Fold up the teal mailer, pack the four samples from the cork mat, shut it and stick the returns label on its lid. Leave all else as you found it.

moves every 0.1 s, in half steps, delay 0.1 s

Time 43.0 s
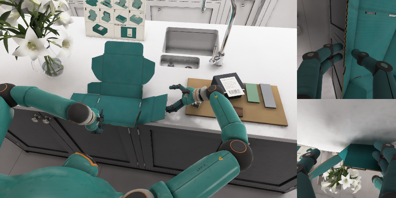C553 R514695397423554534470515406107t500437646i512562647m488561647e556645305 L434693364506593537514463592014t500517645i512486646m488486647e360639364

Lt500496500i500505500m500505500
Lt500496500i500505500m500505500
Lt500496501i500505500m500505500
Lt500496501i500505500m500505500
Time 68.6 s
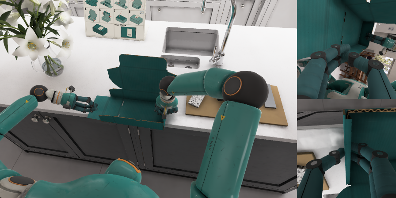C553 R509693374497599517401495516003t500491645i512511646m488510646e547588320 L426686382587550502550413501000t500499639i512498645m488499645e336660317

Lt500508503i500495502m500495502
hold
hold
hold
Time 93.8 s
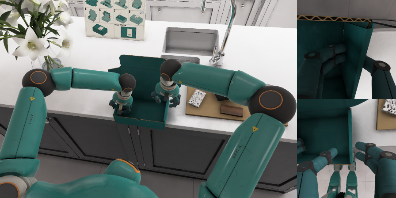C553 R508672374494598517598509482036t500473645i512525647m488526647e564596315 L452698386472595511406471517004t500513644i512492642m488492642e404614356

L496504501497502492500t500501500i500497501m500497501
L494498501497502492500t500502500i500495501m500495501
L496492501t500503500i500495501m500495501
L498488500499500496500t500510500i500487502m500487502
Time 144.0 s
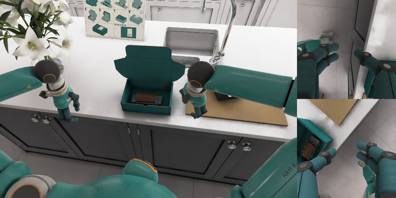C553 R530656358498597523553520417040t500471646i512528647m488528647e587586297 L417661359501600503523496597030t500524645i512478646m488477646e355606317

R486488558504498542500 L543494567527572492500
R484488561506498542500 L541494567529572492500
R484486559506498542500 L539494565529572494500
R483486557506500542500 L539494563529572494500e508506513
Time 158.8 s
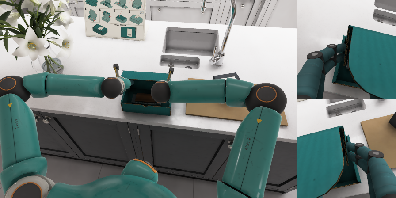C553 R513672393517563576596507473000t500493644i512506646m488507646e570608327 L461670401506562578600493498000t500505644i512492645m488491646e387616348

R495548474538484485500t500521488i500483492m500482491 L496552470538514501500
R496530486523488489500t500507497i500493498m500494498 L500536482522510501500
R497512496t500499500i500499500m500501500 L501516492
R500502500499496496500t500498500i500501500m500502500 L501506496500502502500
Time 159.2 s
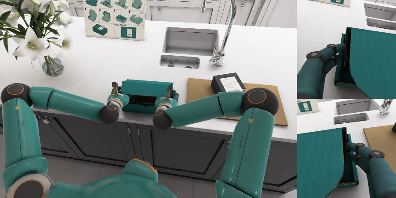C553 R513677389514546587598505481000t500492645i512508647m488507646e569615329 L461676398511546588599494491000t500505644i512492645m488492646e385623349

R500500498497496496500t500500499i500498499m500500499 L501506496498502502500
R497486480t500500499i500499499m500501500
R496472458496498499500t500494500i500505499m500505500
R505468447494498499500t500491501i500507499m500508500e513466480
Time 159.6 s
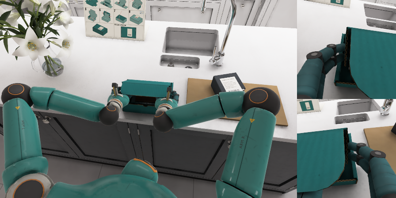C553 R512675385513548587599503483003t500490644i512511647m488511647e570612328 L461676397511546588599495491000t500505644i512492645m488492646e385623349

R524470450494502501500t500495501i500505499m500506500e527466472
R556478464495510507500t500491500i500509499m500509499e549478461
R576484482492518515500t500494500i500506500m500506500e564484451 L502506500e502494502
R558478494485532526500t500494500m500504500 Le502494500
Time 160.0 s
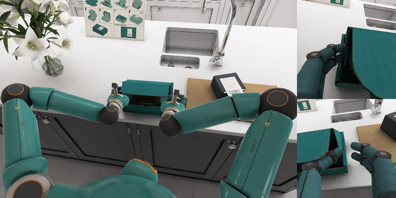C553 R522670376516553583597508476022t500480645i512519646m488519646e580607320 L461676397511546588599495491000t500505644i512492645m488491646e386623349

R527466502481546537500t500497500
R507462505478552543500t500499500
R499468504479550541500
R499480504487532526500
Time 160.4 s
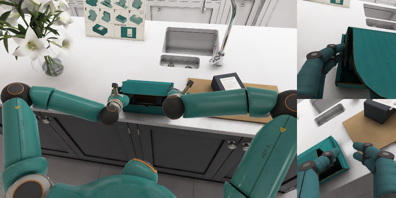C553 R526663377526571566576527441026t500478645i512521646m488521646e580603317 L461676397511546588599495490000t500505644i512492645m488491646e386622349

R500494502t500501500 Lm500526486
hold
hold
R503486504490522517500
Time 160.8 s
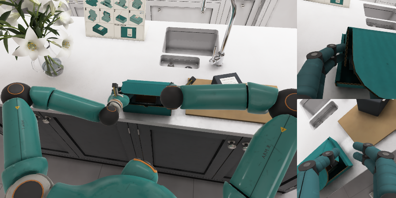C553 R526662377526573563572529437025t500479645i512521646m488521646e580603318 L461676397511546588599495491000t500505644i512492645m488492646e386622349

R501472506483544537500t500495500i500505500m500505500
R493466509480552543500t500487500i500512500m500512500
R485466510476552544500i500512500e481490509
R466468517474552544500
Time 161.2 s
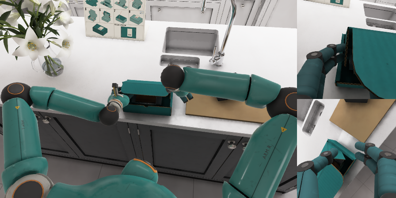C553 R524655378522589541534533412043t500469645i512529647m488529647e577601319 L461676397511546588599495491000t500505644i512492645m488492646e386622349

R444470522473550542500
R427476526473548538500
R415480530474544534500
R407492529481530523500
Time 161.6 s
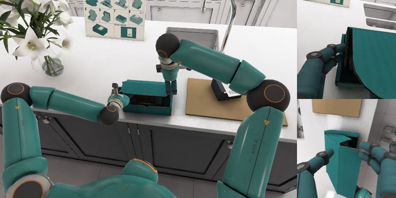C553 R509650383505598516492517402050t500466645i512533647m488533646e563602327 L461676397511546588599495491000t500505644i512492645m488492646e386622349

R401504529489512510500
R399514530492504503500
R407520529494500503500
R438526520 Lt500475484i500519491m500526485
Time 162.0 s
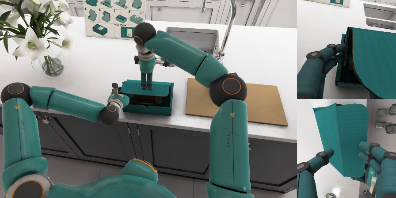C553 R487652389501600508485509401050t500466645i512533647m488533646e540605334 L461676397511546588599495491000t500505644i512492645m488492646e386622349

R473530512
R495534507
R499532504500500500500 Lt500480489i500515494m500520489
R501522504 L500504502496502503500t500493497i500505498m500507497
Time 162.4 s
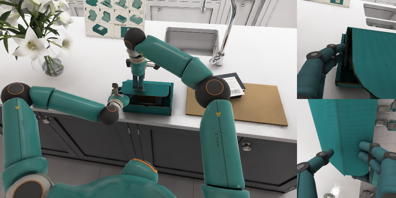C553 R483659390501600509486509401050t500466645i512533646m488533646e537609335 L461676397511546588599495491000t500506644i512492645m488492646e386622349

L498502502497504504500t500501500i500499500m500499500
L499500504497504504500t500502500i500498500m500498500
Ri500499500 L498498500t500500499i500501500m500501500
L495486480496502503500t500501500i500500499m500500499
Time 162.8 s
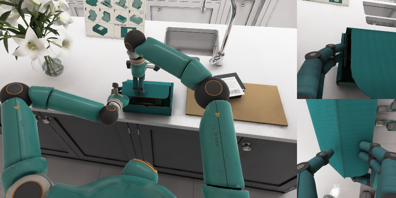C553 R483659391501600508486508401051t500466645i512534646m488533646e537609336 L461676397511548587599498489001t500508645i512489646m488489647e385622349

L491472461496502501500t500503500i500498500m500497500
L477466453t500512500i500491500m500492499
Ri500499501m500500501 L462468461496500499500t500510500i500493500m500495499
Ri500499501 L434478493486506500500t500518500i500487501m500490500
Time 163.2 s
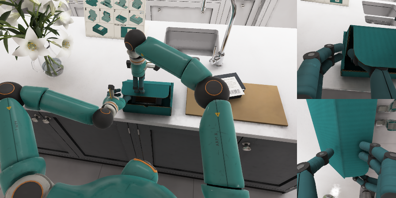C553 R483659391501600508486508401050t500466645i512533646m488532646e537609335 L456670388512549586599498488015t500516645i512484646m488484646e379617345

L416484523475512497500t500524499i500483501m500484500
L428486538465518495500t500531498i500479501m500480501
L453488541459522495500t500516500i500485500m500484500
L472486546459524493500t500504501e475470461
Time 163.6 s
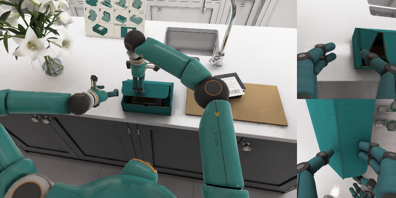C553 R483660391501600508486508401050t500466645i512532647m488533647e537609336 L442668393523568570597491477061t500544644i512465647m488466647e361611328

Ri500501500 L489496568461524493500t500496502i500497500e506488501
L506508590463522493500t500496501e536516544
L517516595465520493500
L520522590469520494500
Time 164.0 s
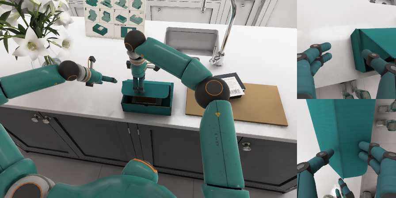C553 R483660391501600509486509401050t500466645i512533647m488533647e537609336 L442669410537582543591477466061t500540646i512462647m488462647e367612335

Rm500500499 L527522583473516496500
L538526576477514497500
L550532568484510498500
L566538556
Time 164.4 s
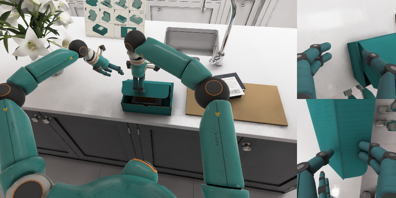C553 R483660391501600509486509401050t500466645i512533647m488533646e537609336 L450674427544587524586467461061t500540646i512462647m488462647e386622349

L581544544500500500500
L587544535
L590542522
Ri500500499 L595536499
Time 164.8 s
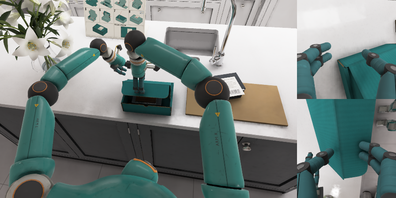C553 R483660391501600509486509401050t500466645i512533647m488533646e537609336 L469683435544587523586467460061t500540646i512462647m488462647e407629356

L590532480
L575526472
L551522473
Ri500500501m500500501 L525516474
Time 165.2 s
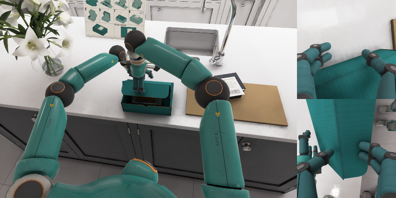C553 R483660391501600509486509401050t500466645i512533646m488533646e537609336 L485689430544587524586467461061t500540646i512462647m488462647e415631357

L505512479e484490500
L496506488
hold
hold
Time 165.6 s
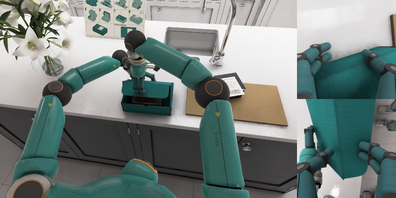C553 R483660391501600508486509401050t500466645i512533647m488533647e537609336 L486691427544587524586467461061t500540646i512462647m488462647e413630357

R500512500510500499500
R500524502518500498500 Lt500499500
R501530504520500497500
R501530506522500497500
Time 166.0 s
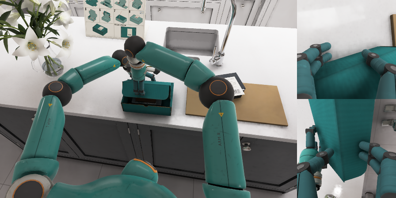C553 R483663391502598519486519403050t500466645i512533647m488533647e541609335 L486691427544587524586467461060t500539646i512462647m488462647e413630357

R501528510522500497500
R502526514522502497500i500500499
R502526518520502495500
R502526518516500496500m500498499
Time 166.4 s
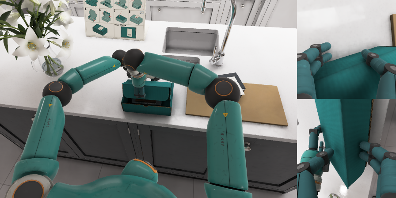C553 R484669394505594533486534407051t500466645i512534646m488534647e544610335 L486691427544587524586467461060t500539646i512462647m488462647e413630357

R501524510510500499500i500499500
R502522502i500498500
R502522498
R499522496m500498500
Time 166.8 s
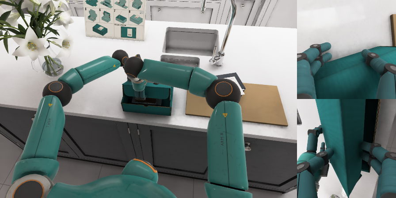C553 R484673394505593537486538408052t500465645i512534646m488534646e545612336 L486691427544587524586467461060t500539646i512462647m488462647e413630357

R499522496t500503500e498502500
R499524496t500507499i500497500m500496500
R499524496
R499526496i500496500
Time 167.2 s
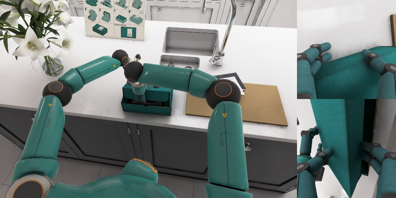C553 R484678393505592538486538409050t500467645i512534646m488534646e545612336 L486691427544587524586467461060t500539646i512462647m488462647e413630357

R500524498t500504500
R499524496t500502500
R499520492496500501500t500500501i500499500m500498500
R499514490494500501500t500498500i500501500m500501500
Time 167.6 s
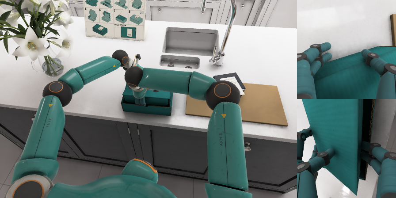C553 R483681391505593537486538408050t500468644i512535647m488535647e546614336 L486691427544587524586467461060t500539646i512462647m488462647e414630357

R498508488492500501500t500497500i500502500m500502500
R498510484490500501500t500500499i500500499m500501500
R498512482488500502500t500501500i500502500m500502500
R498512482488500500500t500497500i500506500m500509500
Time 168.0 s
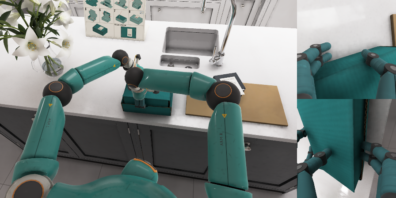C553 R483682389504594533486533407056t500461645i512535646m488532646e546615336 L486691427544587524586467461060t500539646i512462647m488462647e413630357

R497512480488500500500t500492500i500513500m500517500
R495514480486500502500t500491501i500510500m500522501
R496518484484500502500t500494501m500515501
R499516490484500502500t500497501i500501500m500502500 Lt500500499
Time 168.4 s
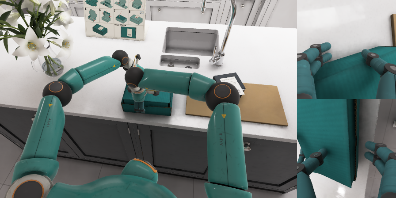C553 R482685385503597525485525404080t500451645i512546646m488550647e546616337 L486691427544587524586467461060t500539646i512462647m488462647e413630357

R499518492482498502500m500496500
R499518494482498502500t500501500
R497512496488500502500t500503500
R500498498t500506500i500496500m500496500 L500494502
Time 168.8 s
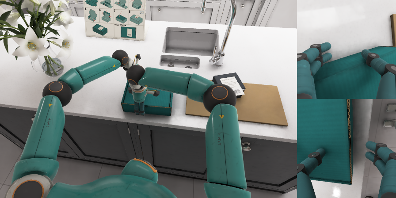C553 R482687384502599515486515402081t500448645i512546646m488546647e545619337 L486691427544587524586467461060t500539645i512462647m488462647e413630357

R507462493496504503500t500514500i500488500m500488500 L501460506t500500501
R521428489495512509500t500513500i500488500m500488500 L502426512t500496501i500504500m500504500
R551430489492528517500t500510500i500488500m500488500 L496410513t500490501i500510500m500505500
R582458491489542526500t500511500i500488500m500488500 L485420506t500495500i500505500m500505500
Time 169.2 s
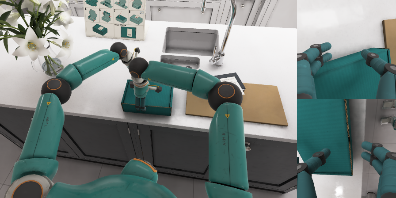C553 R488676382497599512474511404056t500461645i512535646m488535647e552614335 L485677429544586524586467461054t500536646i512465647m488464647e415624356

R596474495488548530500t500511500i500489500m500489500 L459444493t500495500i500505500m500505500
R596478495488550530500t500512500i500495500m500495500 L431468479t500497500i500504500m500505500
R594480491488550530500t500505500i500496500m500495500 L415484469m500505500
R594478491488550532500t500501500i500499500m500499500 L413490465t500493499i500505499m500505499
